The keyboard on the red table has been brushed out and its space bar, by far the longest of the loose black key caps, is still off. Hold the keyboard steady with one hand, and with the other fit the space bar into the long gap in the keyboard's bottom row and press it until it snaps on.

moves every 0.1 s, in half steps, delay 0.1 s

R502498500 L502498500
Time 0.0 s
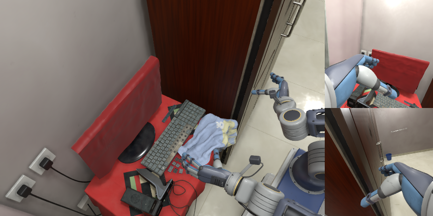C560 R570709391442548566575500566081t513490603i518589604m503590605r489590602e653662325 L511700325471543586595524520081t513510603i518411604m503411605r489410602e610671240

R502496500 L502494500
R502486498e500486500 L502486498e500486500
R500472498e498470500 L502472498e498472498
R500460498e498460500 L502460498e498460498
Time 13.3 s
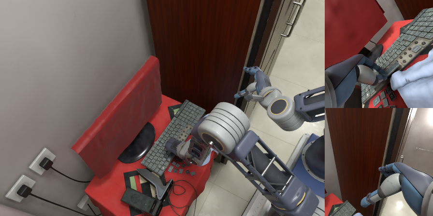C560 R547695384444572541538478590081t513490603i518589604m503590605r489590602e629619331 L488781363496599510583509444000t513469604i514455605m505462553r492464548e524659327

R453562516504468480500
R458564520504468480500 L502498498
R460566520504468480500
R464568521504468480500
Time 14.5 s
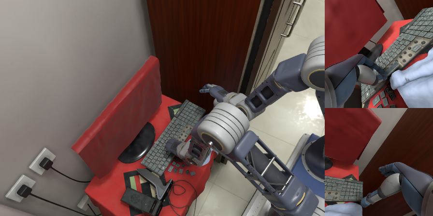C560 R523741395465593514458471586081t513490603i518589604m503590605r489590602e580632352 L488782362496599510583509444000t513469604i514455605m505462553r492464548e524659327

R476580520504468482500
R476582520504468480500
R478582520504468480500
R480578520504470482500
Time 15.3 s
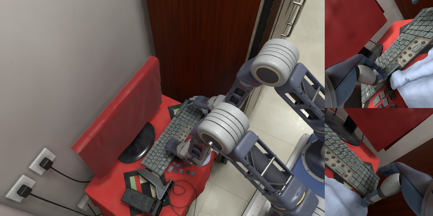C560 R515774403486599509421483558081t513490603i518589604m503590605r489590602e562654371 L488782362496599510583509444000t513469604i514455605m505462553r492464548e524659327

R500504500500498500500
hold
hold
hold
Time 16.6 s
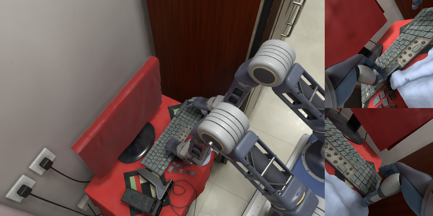C560 R515776403487599509419484556081t513490603i518589604m503590605r489590602e561656372 L488782362496599510583509444000t513469604i514455605m505462553r492464548e524659327

Rt545540494i502519490m500516497r499509496
Rt548564477i504527482m500526491r498521490
Rt523577462i504524482m500531483r497523487
Rt494564463m500523484r497522483
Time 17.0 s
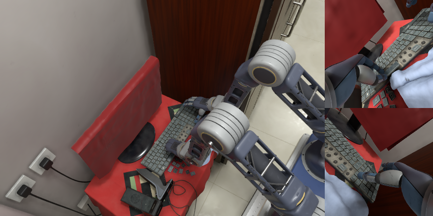C560 R515776403487599509419484556063t562534594i520610593m503610600r488604597e561656372 L488782362496599510583509444000t513469604i514455605m505462553r492464548e524659327

Rt482540476i501505495m500513490
Ri500502497m500506495
Ri500502497r499503497
R502504500t496502500 L502498500500500498500
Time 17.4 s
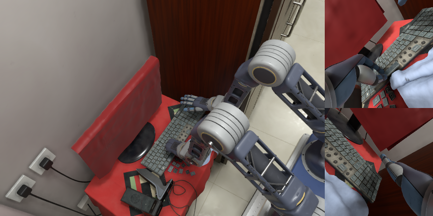C560 R515776403487599509419484556025t550586562i522618584m503629586r486621582e561656372 L488782362496599510583509444000t513469604i514455605m505462553r492464548e524659327

R502520500m501500499 L500498500
R502534500i500501499m501500499 L498500500500500496500
R500544498m501500500 L500500500502500496500
R500546498t501500500 L500500500502500496500
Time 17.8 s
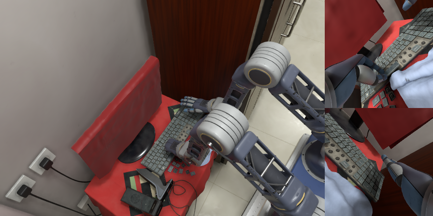C560 R515781403487599509419484556025t547587563i522620581m504629585r485622582e559659374 L488782363498599510583507444000t513469604i514455605m505462553r492464548e523659326

R500544500 L500500502502500496500
R502538500 L500500502500500496500
R502530500t498501500 L500500500500500496500
R500524500t497501500 L498500500502500496500
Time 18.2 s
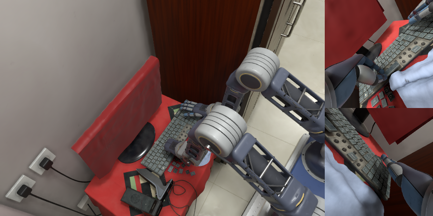C560 R515789403487599509419484556026t549587562i522621581m504629586r485622582e555668376 L488782363501599511583505444000t513469604i514455605m505462553r492464548e522659325

R502518500 L498500500502500496500
R502512498t499500500 L500500500
R500506500t501500500
R500504500m499501499
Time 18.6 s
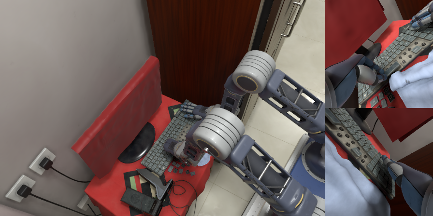C560 R514794403487599509419484556025t546588562i522621581m504630585r485622582e553672378 L488783363503599511583503444000t513469604i514455605m505462553r492464548e521660323

R502502500500500498500
Rm499500500
hold
Rm499498501
Rm499498502
Rm499497502
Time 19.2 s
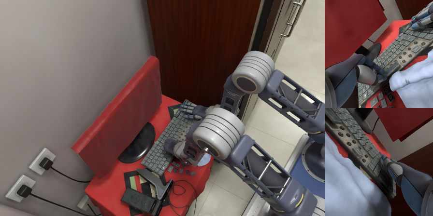C560 R514794404487599509419484556026t547587562i522621581m504631584r485622581e553672377 L488783363503599511583503444000t513469604i514455605m505462553r492464548e521660323

Rm499497502
Rm500498501 L502500500
Rm500497502 L502502500500498498500
Rm500498500 L502504502
Rm500497501 L502506502
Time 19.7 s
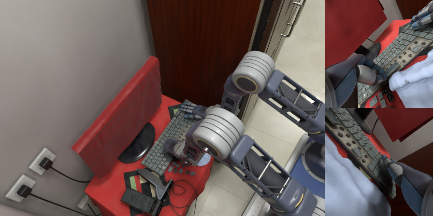C560 R514794404487599510419484556025t547587562i522621581m504629585r485622582e553672377 L488783363504599511584503445000t513469604i514455605m505462553r492464548e521660324

Rm500498500 L502506500
Rm500497500 L502506498
Rm500497501 L502504498
Rm500497502 L502506498
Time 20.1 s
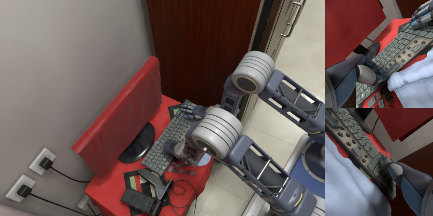C560 R514794404487599509419484556025t547587562i522621581m503629583r485622581e553672377 L488785363504599511584503445000t513469604i514455605m505462553r492464548e520661324

Rm500498503 L502506498
Rm500498504 L504508498
L504510498
L506512497t501494498i501504498
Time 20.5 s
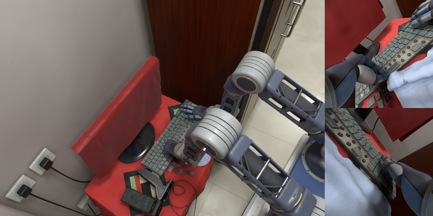C560 R515794403487599509419484556025t547587562i522621581m503629583r485622581e553672377 L488786363504599511584503445000t513469604i514455604m505462553r492464548e520662325

Rm500497504 L506512497m500501501r500500501
L506516495
Rm500497505 Lm500501502r500500502
R502498500500500500500 L502498500
hold
Rm500496505
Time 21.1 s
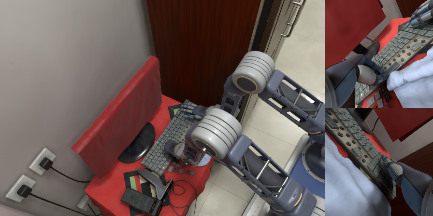C560 R515794403487599509419484556025t547587562i522621581m504630584r485622582e553673377 L488786363504599511584503445000t513469604i514455604m505463555r492464549e520662325

Lt500494498i500503499
Lt501493498i501504499r500500499
Lt501492497i501505498m500499499
Li501506498r500500498
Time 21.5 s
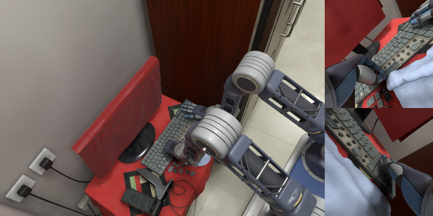C560 R515794404487599510419484556025t547587562i522621581m504629585r485622582e553672377 L488786363504599511584502445000t513467603i514458603m505463555r492464549e520662325

Lm500499498
Lt500504501i499498502m500501508r500502507
Lt500509501i498487502m500500506r500501506
Rm501496505 L502496500m500500505
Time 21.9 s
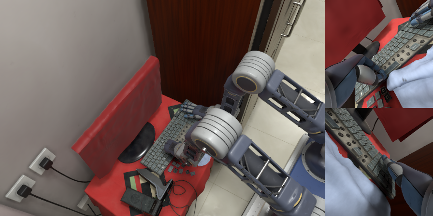C560 R515794404487599510419484556025t547587562i522621581m503629585r485622582e553672377 L488786363504599511584502445000t513467603i515458604m506463555r492465549e520662325

L502496498i498487501m500500503r500500503
Rm501496504 L502496498i499491500m500500502
L502490500500498502500t500509500i499490500
L502476500501498510500t500510500i500492500m500500501
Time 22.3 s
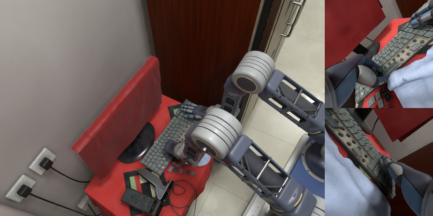C560 R515794404487599510419483556025t547587562i522621581m504629586r485622582e553672377 L488785363504599511584502445008t512475604i513446605m506463561r492466555e520662324

R500492498m500496504 L500460498504500518500t500510500i500492500
R500472498 L496446498508500525500t500511500i500491500
R500450498502500504500 L490438499512498527500
R498434498507500511500m500501499 L480434498516498527500
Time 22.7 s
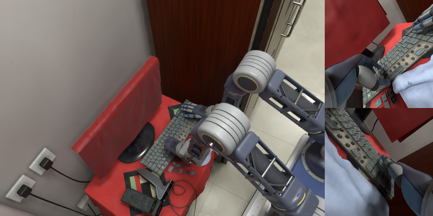C560 R514793404487599509419484556024t547587562i522621581m504627587r485622582e554670377 L487779363495599513583511446022t512484604i513436605m506463562r492466556e525657326

R496432496512498517500m500503497 L476440498518498522500
R496442496512498517500 L480454498516498517500
R498460496509498515500m500502498 L486468499511498511500
R500476498507500509500 L492482499505500508500
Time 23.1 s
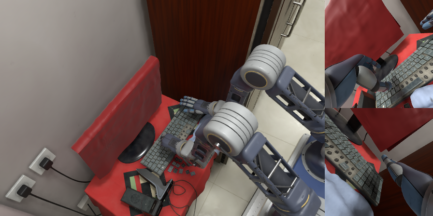C560 R513779403477596516421472554024t547587562i522621581m504628587r485622582e557662374 L482766364477594525580533450032t512491604i512430605m506463562r492466556e527652323

R500488500 L498490498502500504500
R500494500502500502500
L502498500
hold
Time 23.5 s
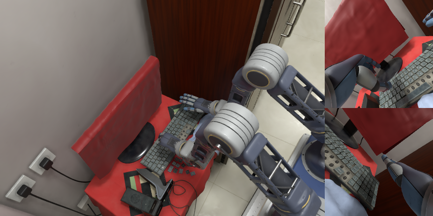C560 R513775403473594519422467553025t547587562i522621581m504629586r485622582e558660373 L481763364473592527579537451032t512491604i512430605m506463562r492466556e527651322

hold
hold
hold
hold
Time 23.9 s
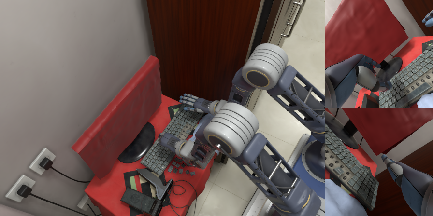C560 R513776403472594519422466553025t547587562i522621581m504629586r485622582e558661373 L481763364473592527579537451032t512491604i512430605m506463562r492466556e527652322

R502498498
hold
hold
hold
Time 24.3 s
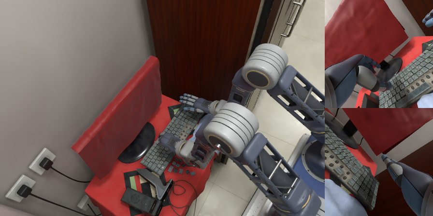C560 R513776403472594519422466553025t547587562i522621581m504629586r485622582e558661373 L481763364473592527579537451032t512491604i512430605m506463562r492466556e527652322

done
